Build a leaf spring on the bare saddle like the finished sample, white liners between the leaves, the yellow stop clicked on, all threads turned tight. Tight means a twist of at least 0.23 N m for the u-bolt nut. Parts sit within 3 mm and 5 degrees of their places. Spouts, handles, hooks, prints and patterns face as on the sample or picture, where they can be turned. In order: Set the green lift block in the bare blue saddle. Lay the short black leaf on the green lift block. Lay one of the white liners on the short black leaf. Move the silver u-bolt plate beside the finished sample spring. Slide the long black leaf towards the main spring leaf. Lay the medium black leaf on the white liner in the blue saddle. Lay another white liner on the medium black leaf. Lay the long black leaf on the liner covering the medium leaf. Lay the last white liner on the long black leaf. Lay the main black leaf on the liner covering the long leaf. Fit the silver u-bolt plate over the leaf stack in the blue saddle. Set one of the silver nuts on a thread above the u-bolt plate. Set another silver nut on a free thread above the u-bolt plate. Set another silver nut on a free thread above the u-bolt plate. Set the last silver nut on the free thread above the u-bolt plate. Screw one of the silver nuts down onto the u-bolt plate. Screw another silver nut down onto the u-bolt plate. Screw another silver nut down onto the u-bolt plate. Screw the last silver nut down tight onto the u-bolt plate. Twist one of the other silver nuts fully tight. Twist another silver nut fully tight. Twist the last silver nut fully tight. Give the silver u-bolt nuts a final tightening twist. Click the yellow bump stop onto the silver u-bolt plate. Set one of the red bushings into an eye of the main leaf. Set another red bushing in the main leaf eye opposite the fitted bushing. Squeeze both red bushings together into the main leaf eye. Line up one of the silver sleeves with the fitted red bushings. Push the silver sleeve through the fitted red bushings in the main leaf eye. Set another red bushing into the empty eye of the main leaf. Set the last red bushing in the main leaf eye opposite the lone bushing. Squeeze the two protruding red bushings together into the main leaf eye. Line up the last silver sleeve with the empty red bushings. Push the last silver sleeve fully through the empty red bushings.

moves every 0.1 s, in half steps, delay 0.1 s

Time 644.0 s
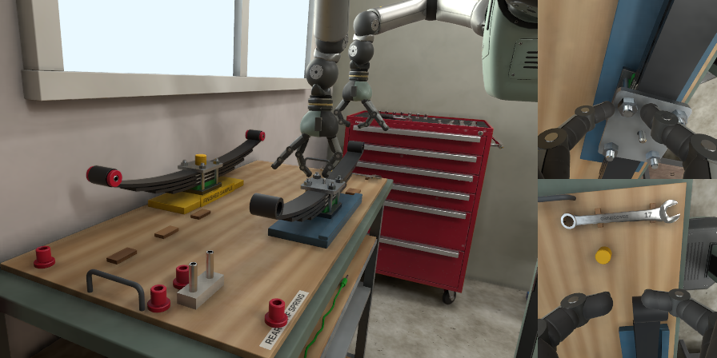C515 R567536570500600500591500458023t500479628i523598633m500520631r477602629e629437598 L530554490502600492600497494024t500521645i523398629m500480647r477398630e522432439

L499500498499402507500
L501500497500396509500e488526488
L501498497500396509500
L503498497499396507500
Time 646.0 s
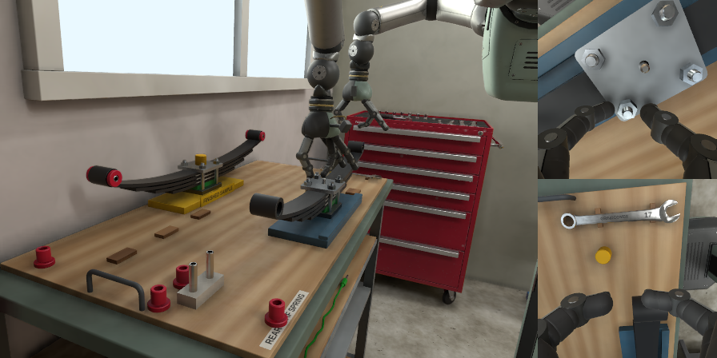C515 R567536570500600500591500458023t500479628i523598633m500520631r477602629e629437598 L530555490502600492425496434024t500521645i523398629m500480646r477398630e515449432

L500498496500398509500
L501498497498396510500e497506499
L503500497499396507500t500498500m500502500e502496504
L502498499500396509500t500495500m500505500
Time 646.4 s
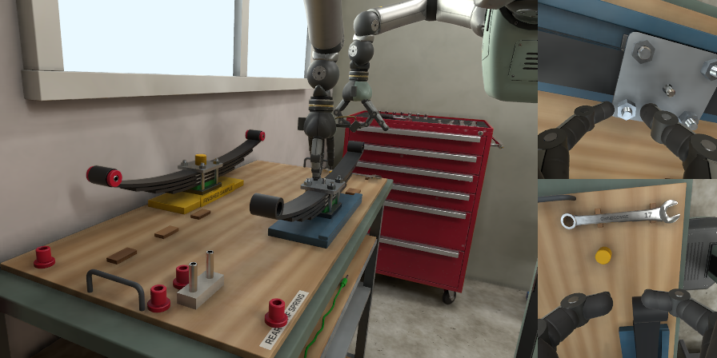C515 R567536570500600500591500458023t500479628i523598633m500520631r477602629e629437598 L530555490502600492495492400024t500521645i523398629m500480647r477398629e515448432

L501498497500400509500t500495500e500510500
L500500496499408507500t500495500m500501500e501498502
L500500496498422505500t500499500m500503499
L501500497499456503500t500497498i500503503m500508497r500503503
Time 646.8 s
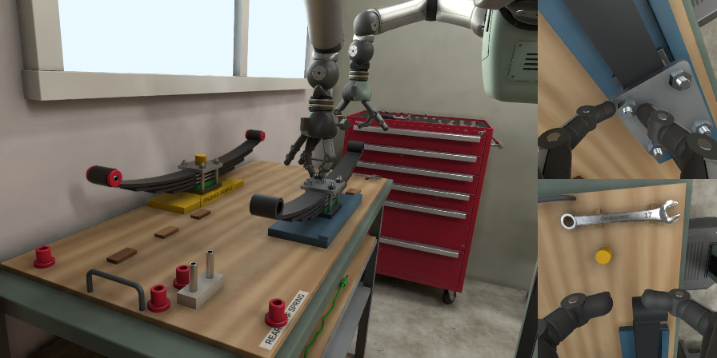C515 R567536570500600500591500458023t500479628i523598633m500520631r477602629e629437598 L530555490502600492563493423018t500517645i523398629m500481647r477398629e515449432

Li500506505r500506505
Li500506505
L503498497t500497499i500506505r500506505
Li500506505r500506505
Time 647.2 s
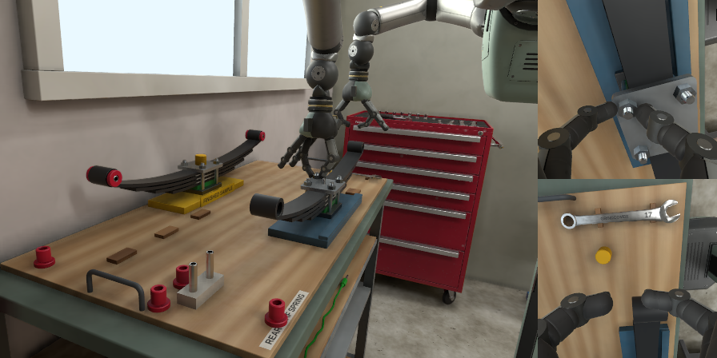C515 R567536570500600500591500458023t500479628i523598633m500520631r477602629e629437598 L530555490502600492572493431016t500517644i523403634m500483646r477403634e515450431

hold
Li500501501r500501501
hold
L501498497500510500500i500499499r500499499
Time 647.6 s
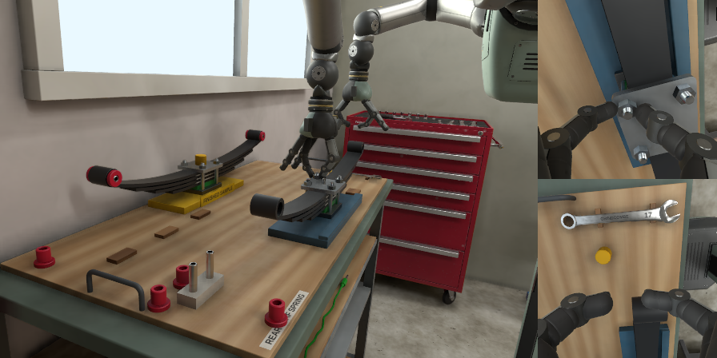C515 R567536570500600500591500458023t500479628i523598633m500520631r477602629e629437598 L530555490502600492572493431016t500516644i523407637m500483646r477407637e515450431

L501498497501542497500e503484507
L501498497502574495500
L501498497501592493500
L503500497500602491500
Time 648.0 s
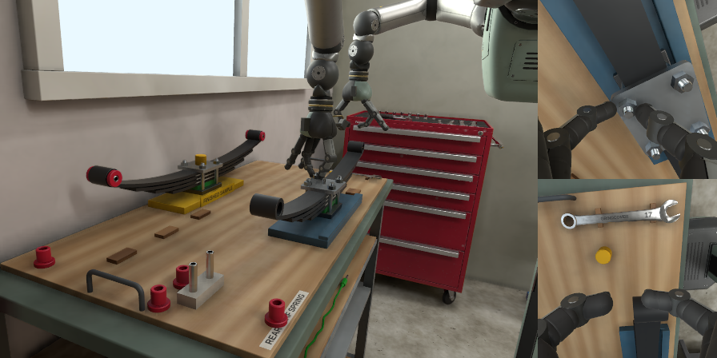C515 R567536570500600500591500458023t500479628i523598633m500520631r477602629e629437598 L530555490502600492540492409017t500517644i523410639m500482647r477410639e516446433

L501500497502606490500e508474512
L501500497502606490500
L499498498503606492500
L499498498501606493500e511472515
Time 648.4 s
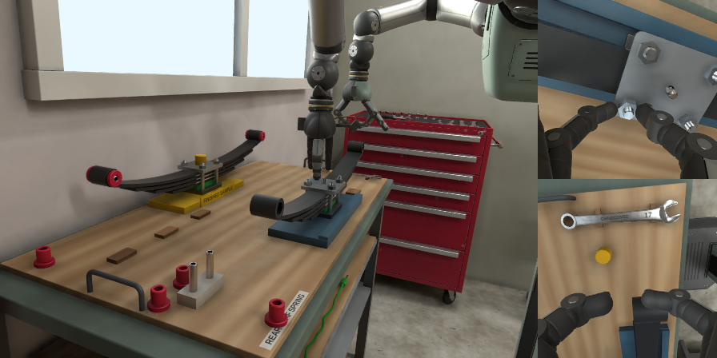C515 R567536570500600500591500458023t500479628i523598633m500520631r477602629e629437598 L531555490502600492462494408015t500517644i523410639m500484646r477410639e518441435

L499498498501606493500t500496499m500505499
L499500498501606493500m500504499
L501500497502606490500
L501500497502606490500e503494505
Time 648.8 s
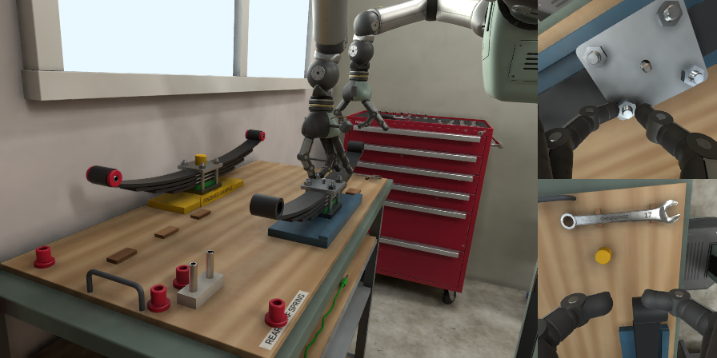C515 R567536570500600500591500458023t500479628i523598633m500520631r477602629e629437598 L530555490502600492407499464014t500516644i523410639m500485646r477410639e520435438

L502500499503608492500e499504503
L502500499501606493500e499504503
L501500497501606493500e501502502
L501500497500606491500e500502500
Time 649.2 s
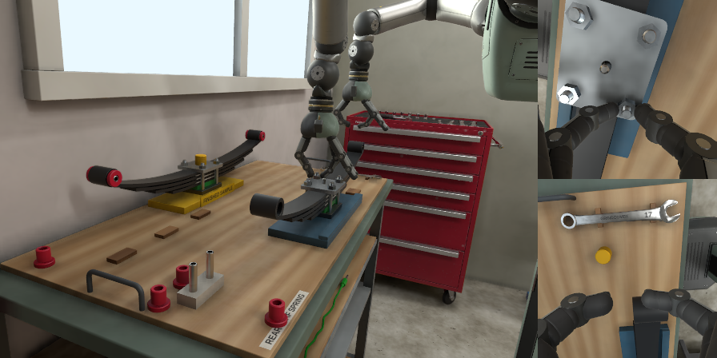C515 R567536570500600500591500458023t500479628i523598633m500520631r477602629e629437598 L530555490502600492410505543014t500516644i523410639m500484646r477410639e520435438

L501500497500604491500e498506501
L501500497503606492500e498506501
L501500497503606492500e500502500
L501500497501606493500t500498500i500498498m500504499r500498498e501502502
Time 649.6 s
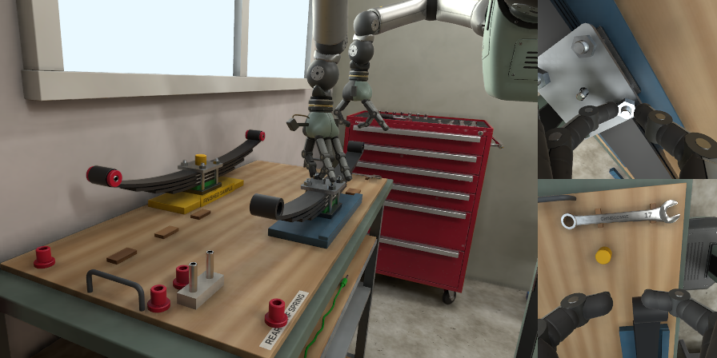C515 R567536570500600500591500458023t500479628i523598633m500520631r477602629e629437598 L530555490502600493469507595014t500515644i523410639m500484646r477410639e520435438

L501500497500606491500t500499500i500499500m500501500r500499500e500504504
L501500497500604491500t500501500m500499500e499504503
L501500497501594493500i500499499r500499499
L501500497502576495500t500502500m500499500e502500504
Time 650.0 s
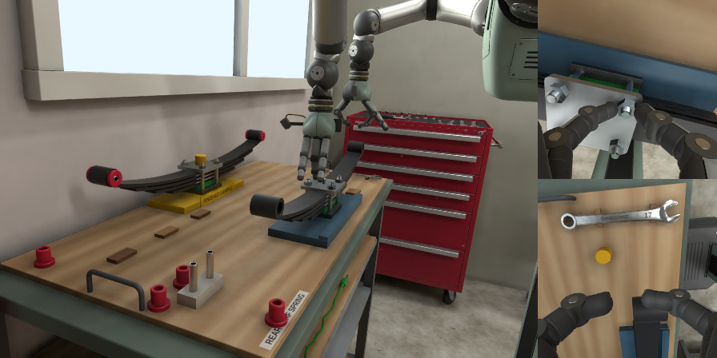C515 R567536570500600500591500458023t500479628i523598633m500520631r477602629e629437598 L530555490502600492546506588016t500516644i523410639m500483647r477410639e520435438

L501500497501540497500m500499500
Lt500503500m500497500
hold
L501498497502500499500m500497500
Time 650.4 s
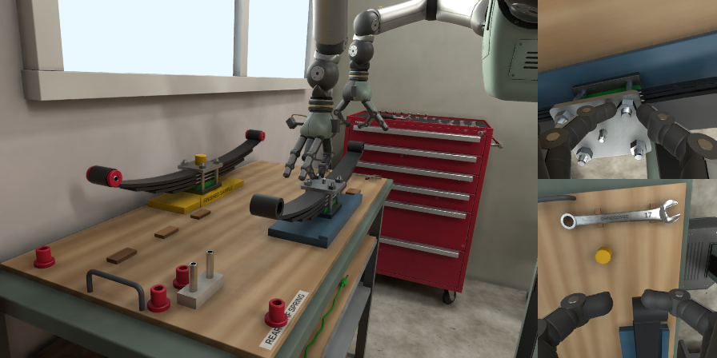C515 R567536570500600500591500458023t500479628i523598633m500520631r477602629e629437598 L530555490502600492568504573019t500518645i523410639m500482646r477410639e520435438

hold
L501498497500500500500i500499500r500499500
L501500497500490500500t500501500i500494496m500500501r500494496
L501500497499460503500i500491493m500501500r500491493
